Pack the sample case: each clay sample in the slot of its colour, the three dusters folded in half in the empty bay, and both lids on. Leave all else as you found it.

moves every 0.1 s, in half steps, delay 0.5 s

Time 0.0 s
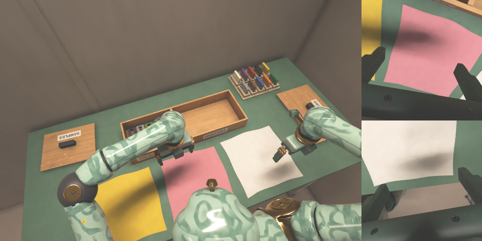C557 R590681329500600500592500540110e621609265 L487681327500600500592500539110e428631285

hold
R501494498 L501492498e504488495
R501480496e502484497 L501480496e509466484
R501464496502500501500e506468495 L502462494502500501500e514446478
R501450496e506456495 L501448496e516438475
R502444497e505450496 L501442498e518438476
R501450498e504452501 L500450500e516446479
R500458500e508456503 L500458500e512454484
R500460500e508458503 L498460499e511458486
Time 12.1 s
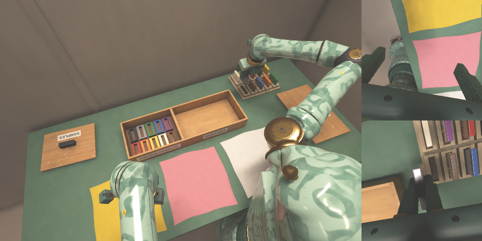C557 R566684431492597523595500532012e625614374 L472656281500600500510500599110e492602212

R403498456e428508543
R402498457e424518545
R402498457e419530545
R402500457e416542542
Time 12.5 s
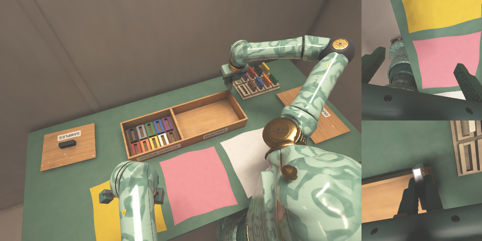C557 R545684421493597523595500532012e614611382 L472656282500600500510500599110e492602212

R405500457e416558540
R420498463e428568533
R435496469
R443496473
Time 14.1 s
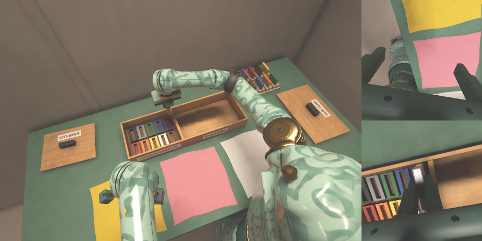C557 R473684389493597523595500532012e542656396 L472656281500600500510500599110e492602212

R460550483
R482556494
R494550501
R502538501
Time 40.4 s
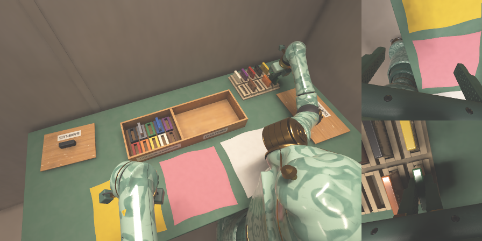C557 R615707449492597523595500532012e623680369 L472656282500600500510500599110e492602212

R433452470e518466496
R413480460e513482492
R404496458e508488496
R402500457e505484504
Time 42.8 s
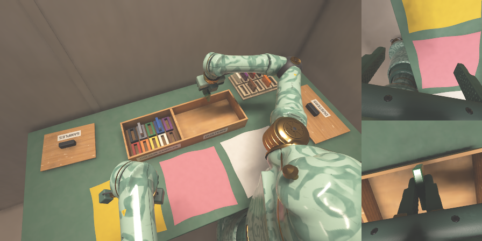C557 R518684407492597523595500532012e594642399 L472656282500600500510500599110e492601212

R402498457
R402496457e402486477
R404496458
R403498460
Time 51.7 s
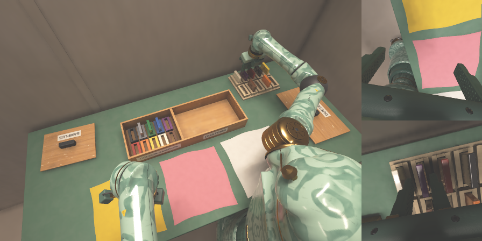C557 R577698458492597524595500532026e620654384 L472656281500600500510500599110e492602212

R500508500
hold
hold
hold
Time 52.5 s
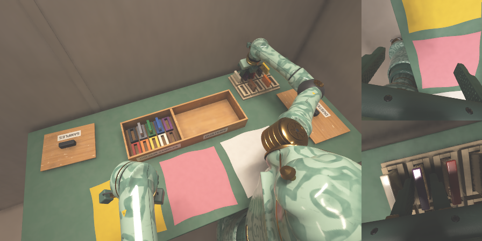C557 R577708458492597523595500532026e619659383 L472656282500600500510500599110e492602212

R500500500
R500500500500500500497
hold
R501498498500500500497
hold
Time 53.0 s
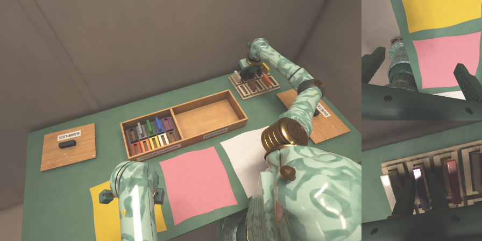C557 R577708458492597523595500532023e619659383 L472656281500600500510500599110e492602212

R501498498500500500497
R500500500
R500500500500500500497
hold
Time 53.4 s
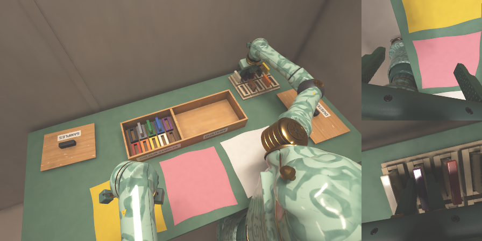C557 R577708458492597523595500532017e619659383 L472656282500600500510500599110e492602212

hold
hold
hold
hold
R500502500
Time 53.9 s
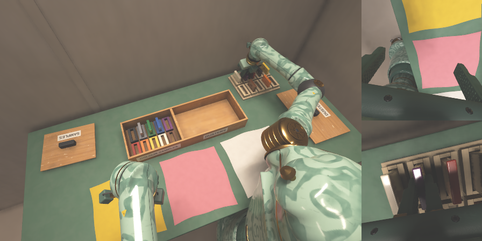C557 R577708458492597523595500532012e619659383 L472656281500600500511500599110e492602212

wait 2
R500492500
R500480500
R500464500
R500450500
R500436500e499480504
R497426498
R479422484
R458428469
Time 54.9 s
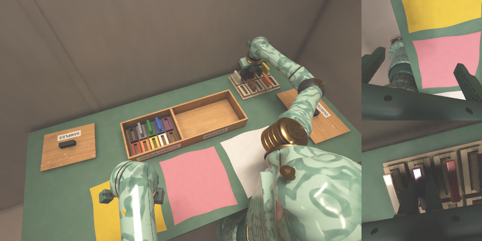C557 R577705458492597523595500532012e619658384 L472656282500600500510500599110e492602212

R433456453e499470504
R416484442500500500500e490484510
R409498438e485484514
R408500436500500500500e481484516
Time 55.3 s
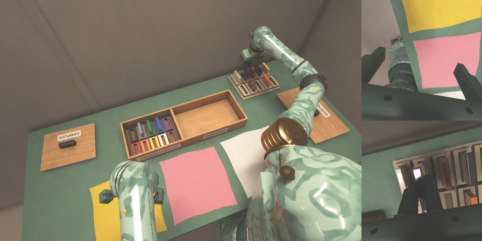C557 R577692457492597523595500532012e620653385 L472656282500600500511500599110e492602212

R407498434e472482521
R407500434e464484525
R406500435e457482528
R406498435e447484531
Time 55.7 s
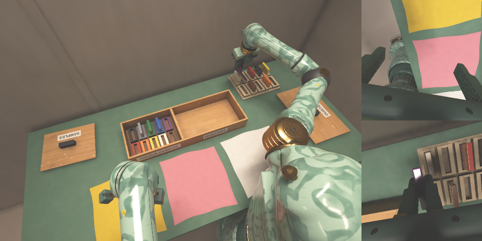C557 R562684447492597523595500532012e619646386 L472656282500600500510500599110e492602212

R406498435e439490532
R408498436
R409498435502500501500
R409498435
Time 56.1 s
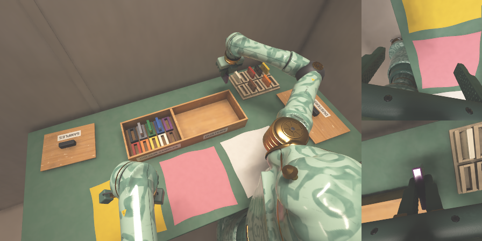C557 R542684433492597524595500532012e613642390 L472656281500600500510500599110e492602212

R408498436
R408498436
R408498436
R408498436
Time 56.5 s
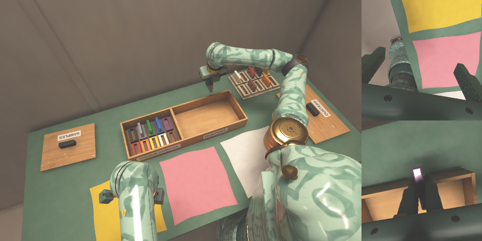C557 R523684420493597523595500532012e600639397 L472656282500600500510500599110e492602212

R409498435
R411498436
R413506440500498503500e400506483
R420518443e413504480
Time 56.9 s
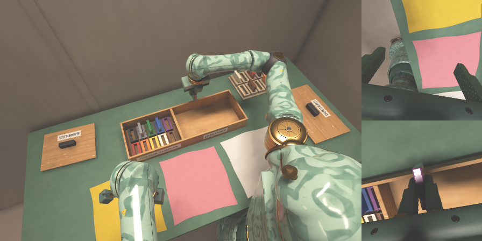C557 R503684406492597524595500532012e581639402 L472656282500600500510500599110e492602212

R444540461
R473560480
R492564494
R501554498
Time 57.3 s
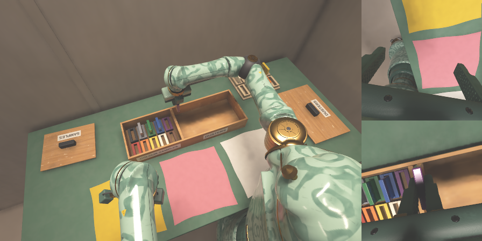C557 R484684392493597523595500532012e558642402 L472656282500600500510500599110e492602212

R503540500
R503526500
R502512501
hold
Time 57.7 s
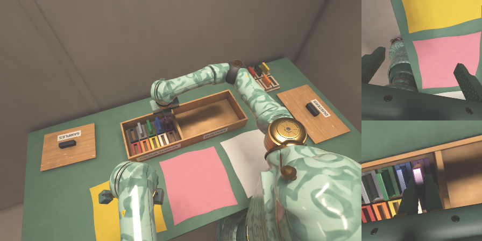C557 R473694385492597523595500532012e545645398 L471656281500600500511500599110e492602212

hold
hold
hold
hold
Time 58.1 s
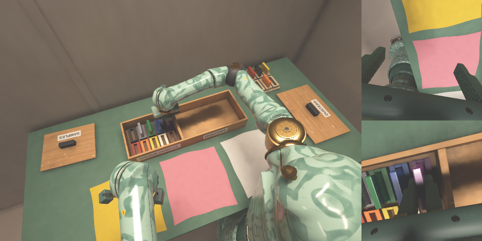C557 R473702385492597523595500533012e545648398 L471656281500600500510500599110e492602212

R501498498
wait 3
R501502498
R504506498
R504508498
R501508498
R500510500
R500512500
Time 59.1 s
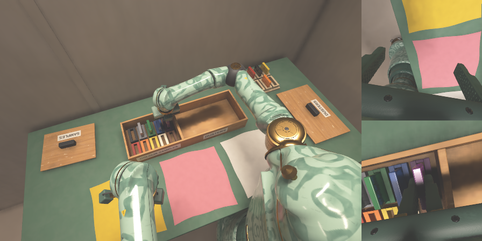C557 R473702385491597523595500533012e546648398 L472656281500600500510500599110e492602212

R500514500
R501514498
R503512500
R503508500
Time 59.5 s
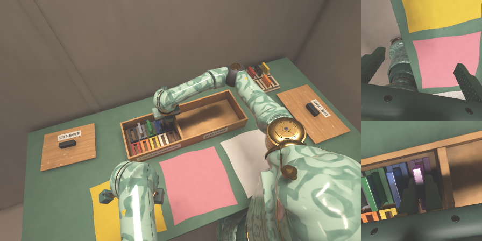C557 R474704384492597523595500533012e546648398 L472656282500600500510500599110e492602212

R502504501
hold
R501500498
hold
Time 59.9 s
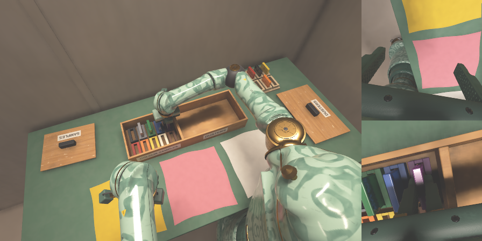C557 R474708385492597523595500533012e545649398 L472656282500600500510500599110e492602212

R501498498
hold
R500498500500500500507
hold
hold
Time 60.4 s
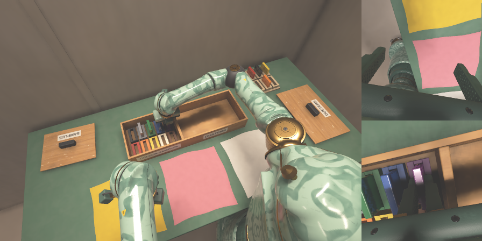C557 R474709385491597523595500533012e546650398 L472656281500600500510500599110e492602212

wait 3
R503486500
R503470500
R501452498
R503438500
R512428507
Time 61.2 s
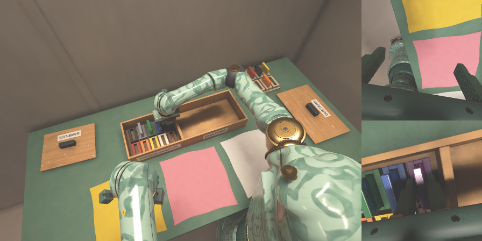C557 R474709385492597523595500533019e545650398 L472656281500600500510500599110e492602212

R528426519
R558452536
R583482552
R596498559
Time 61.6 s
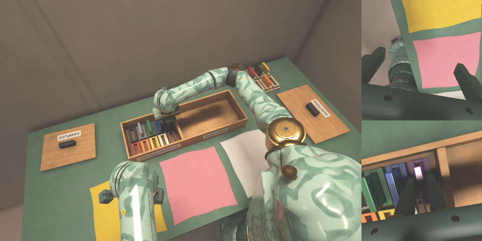C557 R474703385491597523594501533019e546648398 L472656282500600500510500599110e492602212

R597500560500500497507
R597500560
R596500559
R596500559500502500500
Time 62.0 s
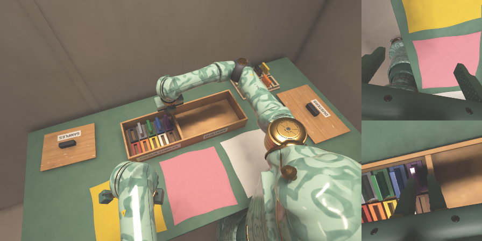C557 R480690388491597523594501533019e553643400 L471656281500600500511500599110e492602212

R597500560e601490478
R597500560e596496472
R596500559e587496467
R596500559e575500466
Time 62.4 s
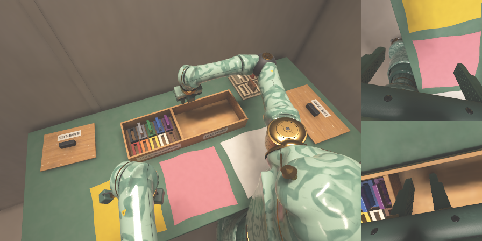C557 R500690401492597523594500533026e575640402 L472656281500600500510500599110e492602212

R596498559e569506464
R596498559498500499500e565510463
R596500559e557512463
R593500559e547514467
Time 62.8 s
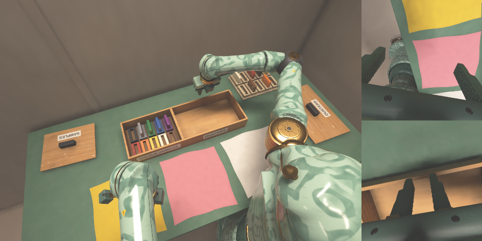C557 R520690414491597524595501532026e597638398 L472656281500600500510500599110e492602212

R595500560e540516470
R596498559e532518474
R596500559e529518474
R596500559e518520483
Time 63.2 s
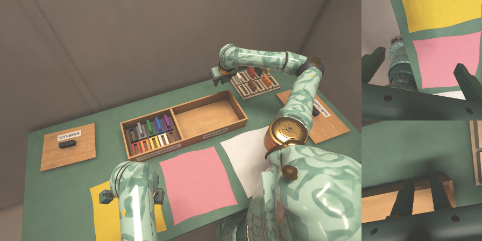C557 R540689427492597523595500533026e613639390 L472656281500600500510500599110e492602212

R595498560e511520488
R595498560
R593498559
R587500554
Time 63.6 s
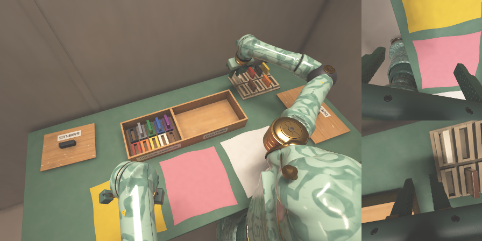C557 R560689440492597523595501533026e622642384 L472656281500600500510500599110e492602212

R574502548e490514507
R555514536
R535528523
R518530513
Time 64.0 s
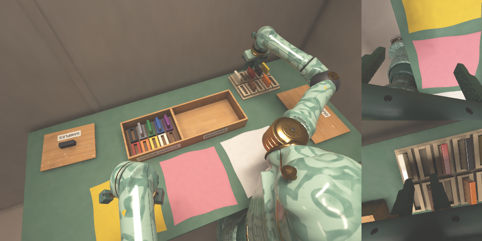C557 R580690453491597523595501533026e625646381 L472656282500600500510500599110e492602212

R505522506
R499512502
R498502499
hold
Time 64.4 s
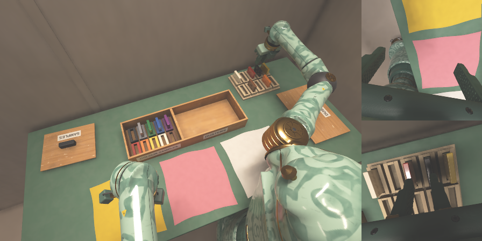C557 R596691463491597523595501533026e623649382 L472656281500600500510500599110e492602212

hold
R500508500
R499518502
R499528502
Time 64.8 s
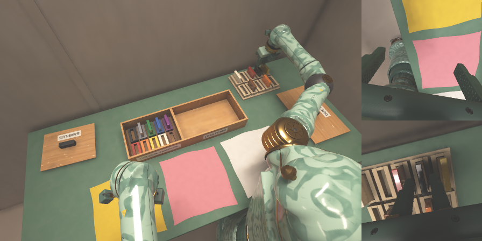C557 R598696465492597524595500532026e622651383 L472656282500600500510500599110e492602212

R497532500
R500534500
R500532500
R500526500
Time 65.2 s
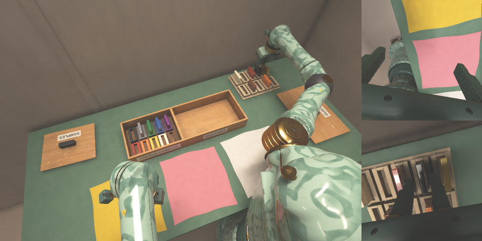C557 R598697465492597524595500532026e623651382 L472656281500600500510500599110e492602212

R501518498e497516500
R501508498
hold
hold
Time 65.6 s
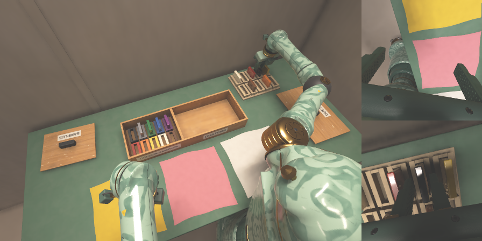C557 R598704465492597524595500532026e622654382 L472656282500600500511500599110e492602212

R500500500
R500500500498500499497
hold
R500498500500500500497
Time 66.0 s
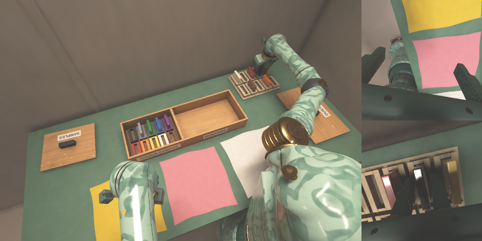C557 R598708465492597524595500532026e622657382 L472656282500600500510500599110e492602212

hold
R501498498500500500497
hold
R501500498500500500497
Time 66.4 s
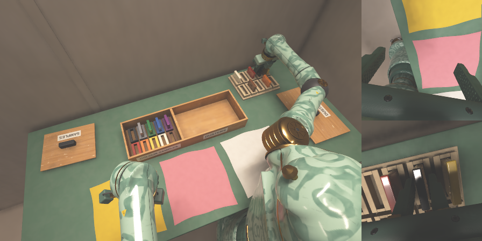C557 R598708465492597523595500532023e621657382 L472656281500600500510500599110e492602212

hold
R500500500500500500497
hold
R500498500500500500497
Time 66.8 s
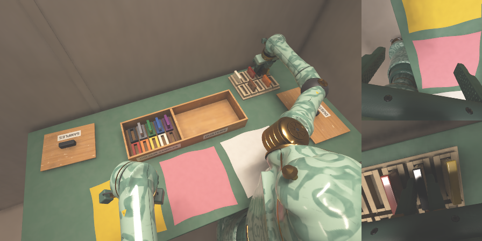C557 R598708465492597523595500532017e621657382 L472656282500600500510500599110e492602212

hold
hold
hold
R500490500
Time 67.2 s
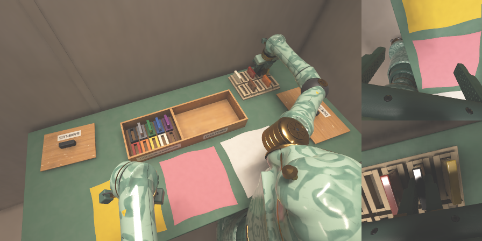C557 R598708465493597523595500532012e621657382 L472656282500600500510500599110e492602212

R500478500
R501464498
R501452498
R501440498
R497428498
R481422488e502464504
R460426477e504470498
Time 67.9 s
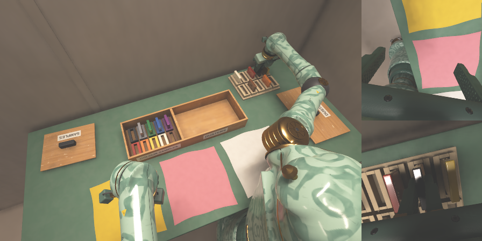C557 R598705465493597523595500532012e621656383 L472656282500600500510500599110e492602212

R435454464
R417482453
R407496448
R406500445e494488505
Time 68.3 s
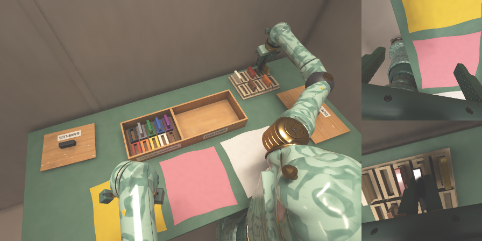C557 R597692464492597523595500532012e622649383 L472656282500600500510500599110e492602212

R405500444e491490508
R403500446e485486514
R405500447e480482517
R405500447e470486523
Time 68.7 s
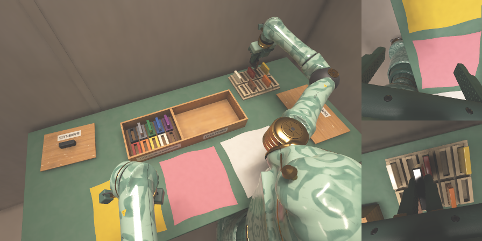C557 R583684456493597524595499532012e623643382 L472656282500600500510500599110e492602212

R405498447502500501500e462486527
R406498445e460484527
R406498445e449488532
R405498447e439492535
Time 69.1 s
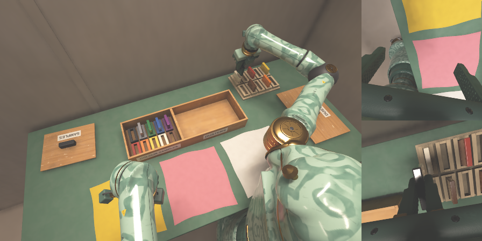C557 R563684445493597523595499532012e621640384 L472656282500600500510500599110e492601212

R407500448e435496534
R408500446e432498531
R408498446e426502529
R405498447e417508528
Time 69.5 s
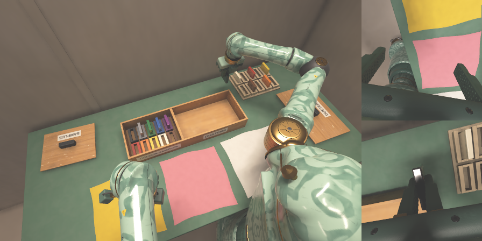C557 R543684433493597524595499532012e614636390 L472656282500600500510500599110e492602212

R405498447e414518526
R405496447
R407496448
R408498446
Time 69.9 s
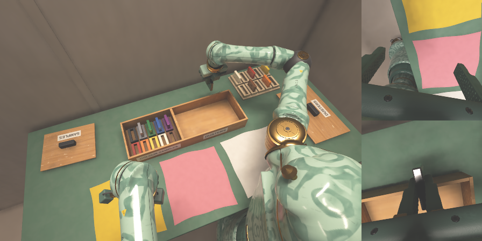C557 R523684422493597524595499532012e600635397 L472656282500600500511500599110e492602212

R405498447
R406498445
R408498446
R407496448502500504500
